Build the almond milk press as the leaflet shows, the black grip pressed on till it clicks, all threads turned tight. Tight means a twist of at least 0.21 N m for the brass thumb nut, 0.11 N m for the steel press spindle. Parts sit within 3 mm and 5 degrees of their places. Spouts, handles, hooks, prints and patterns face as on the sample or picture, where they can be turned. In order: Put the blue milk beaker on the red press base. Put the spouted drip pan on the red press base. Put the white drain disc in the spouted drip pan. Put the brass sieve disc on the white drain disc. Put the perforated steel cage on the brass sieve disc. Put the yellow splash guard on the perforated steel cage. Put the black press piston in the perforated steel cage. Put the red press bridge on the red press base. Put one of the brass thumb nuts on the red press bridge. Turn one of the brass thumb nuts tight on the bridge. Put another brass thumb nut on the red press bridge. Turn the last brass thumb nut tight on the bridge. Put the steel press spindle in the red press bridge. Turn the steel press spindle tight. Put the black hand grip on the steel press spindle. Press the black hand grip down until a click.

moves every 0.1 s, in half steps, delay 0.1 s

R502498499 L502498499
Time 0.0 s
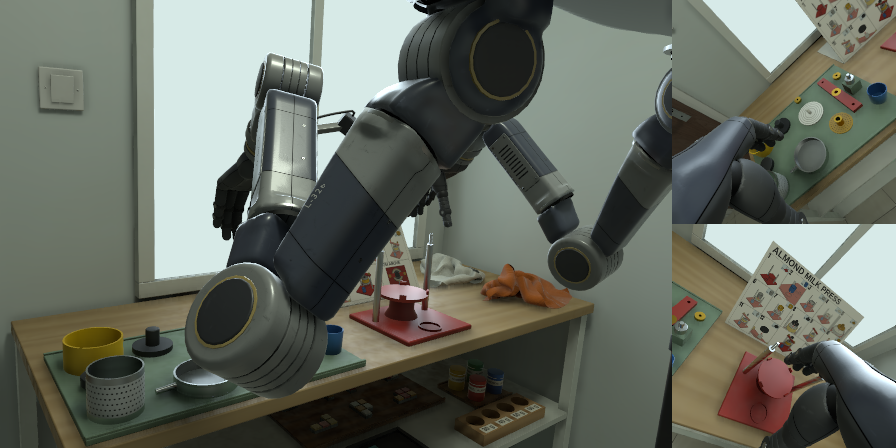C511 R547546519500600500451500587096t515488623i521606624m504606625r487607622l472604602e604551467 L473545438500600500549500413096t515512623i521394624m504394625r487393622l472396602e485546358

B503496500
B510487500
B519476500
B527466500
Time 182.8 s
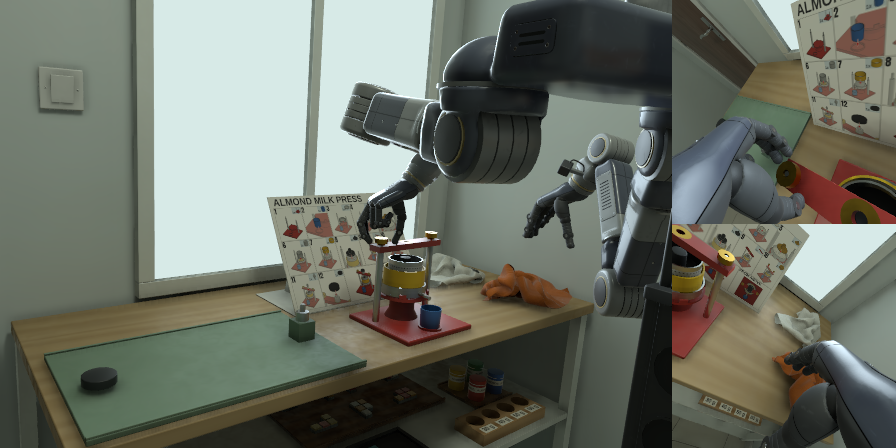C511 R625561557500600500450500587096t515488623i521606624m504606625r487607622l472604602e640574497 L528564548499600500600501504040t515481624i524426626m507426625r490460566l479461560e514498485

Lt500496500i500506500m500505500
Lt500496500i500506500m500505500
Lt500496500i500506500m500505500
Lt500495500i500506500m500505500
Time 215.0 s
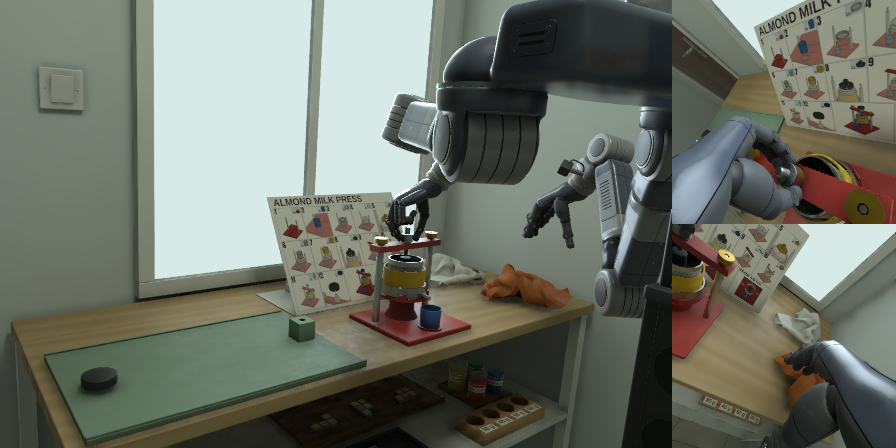C511 R625561557500600500450500587096t515488623i521606624m504606625r487607622l472604602e640574497 L544564560499600501600501491022t515473625i524437626m507437625r490460565l479461559e532501490

L499498498500520500500t501486497m500506498r500500497
L498498496500556500500i499510498r500500497l501499497
L498498496499582498500r500500497e410474474
L498498496499590498500t501487496i499510497r500500497l500500498
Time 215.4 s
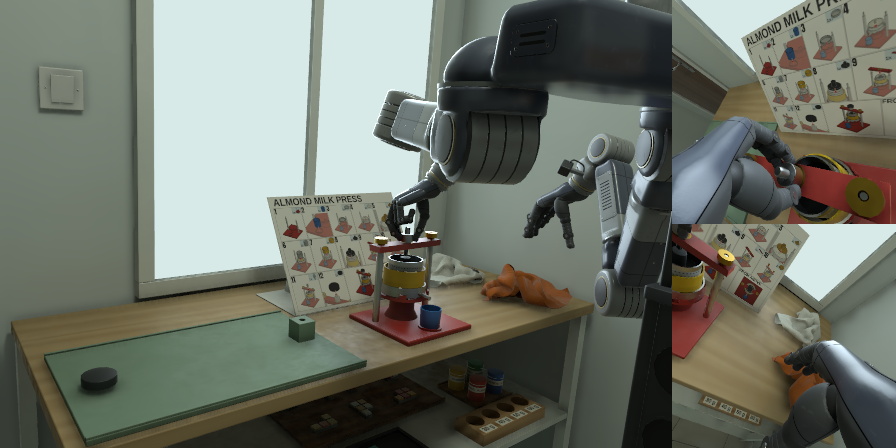C511 R625561558500600500450500587096t515488623i521606624m504606625r487607622l472604602e640574497 L544564560499600500596501472021t515472625i524437626m506437625r490460562l480461556e525499489

L500498496500590500500r500500497l500500498e416482462
L500500496502588499500t501484495i498510496m499507497l500500498
L500498496502590499500t501483495i498511496r500499498l500499498e428500460
L500498496499590498500t501481494i498513496m499508496
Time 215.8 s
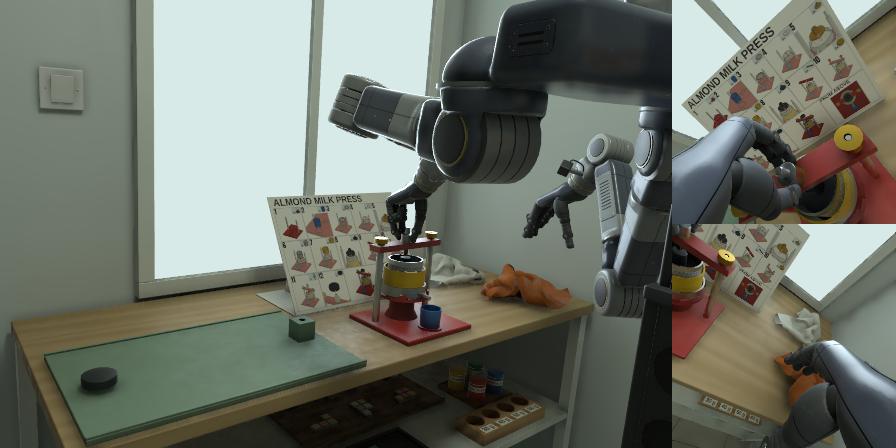C511 R625561558500600500450500587096t515488623i521606624m504606625r487607622l472604602e640574497 L544564560500600500550500413020t516472624i524437626m506437625r491460558l479460553e503495478

L500498496499586498500m500508497r499499499l500499499e447516464
L501498497502578499500t498483495r499499499l500499499
L501498497502572499500t496483495
L501498497499558498500
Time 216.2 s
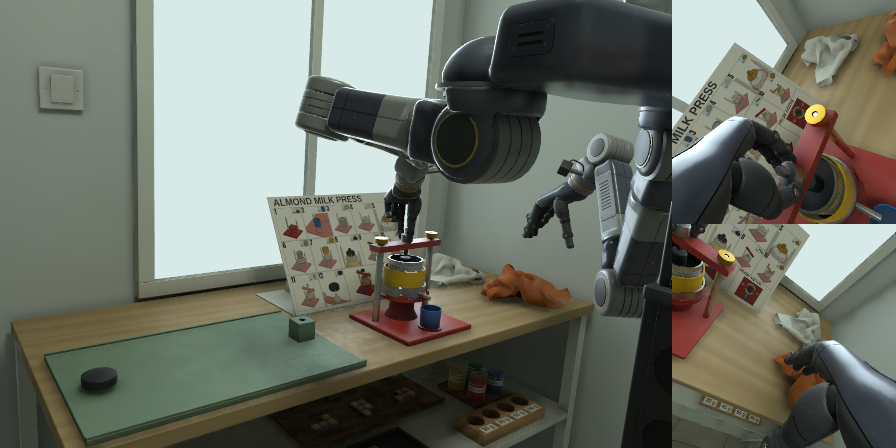C511 R625561558500600500450500587096t515488623i521606624m504606625r487607622l472604602e640574497 L543564560500600500490500401019t520471624i525436626m505438625r490459557l478459552e493500471

L501498497499542498500t493483494r500498499l500499499
L502498495499536498500e495524498
L502498495499536498500
L504498494499536498500t491484495i497515495
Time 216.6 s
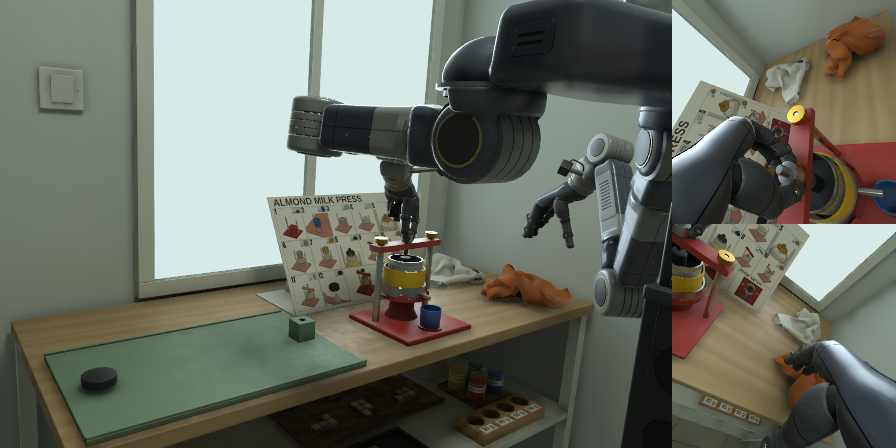C511 R625561558500600500450500587096t515488623i521606624m504606625r487607622l472604602e640574497 L543564561500600500458500409019t521471624i525436626m505439625r490457556l478458551e492506470

L504498494500536500500
L502498495500536500500t489484495
L500498496497534499500
L497500497497520499500i498511497
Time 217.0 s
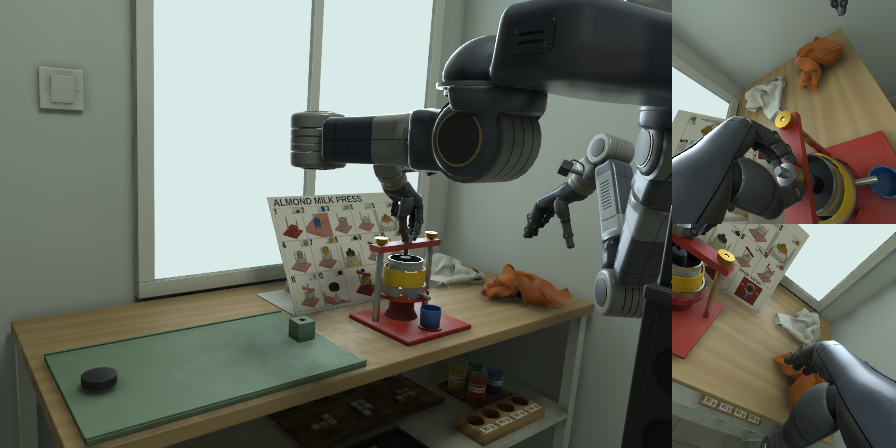C511 R625561557500600500450500587096t515488623i521606624m504606625r487607622l472604602e640574497 L544564560501600501436501423018t520471624i525439625m505437625r490457556l478458551e493512471

L495500498500508500500t489483494i498509497
hold
hold
Lt492487496i498507498m501507497
